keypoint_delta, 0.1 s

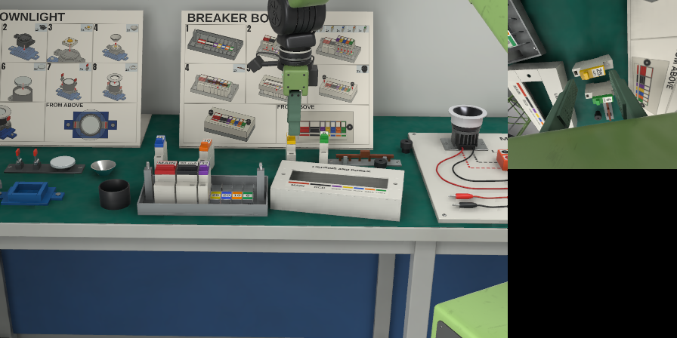R 80 662 1590, 0 100 0, 0 0 100, 55. Base. Camera 744, 0 43 90, 100 0 0

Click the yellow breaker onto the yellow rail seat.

R500504500 B500500500
